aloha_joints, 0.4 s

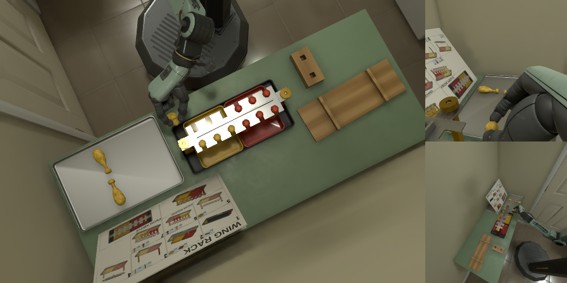R joints -56 -4 121 -45 -76 96, 476 329 976, 45 48 -75, 82 -55 14, 5, tips 20 40 148, 22 73 150, 8 54 75, -14 52 67. Torso joints 695. Base. Camera 564 535 2028, -9 -8 -99, -56 83 -1
[-0.977, -0.075, 2.107, -0.778, -1.330, 1.674, 0.04, 0.020, 0.040, 0.148, 0.022, 0.073, 0.150, 0.008, 0.054, 0.075, -0.014, 0.052, 0.067, 0.695, 0.000, 0.000, 0.000]

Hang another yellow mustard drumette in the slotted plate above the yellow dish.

[-1.231, -0.249, 2.144, -1.019, -1.146, 2.253, 0.00, 0.023, 0.057, 0.143, 0.024, 0.055, 0.144, 0.008, 0.054, 0.075, -0.014, 0.052, 0.067, 0.695, 0.000, 0.000, 0.000]
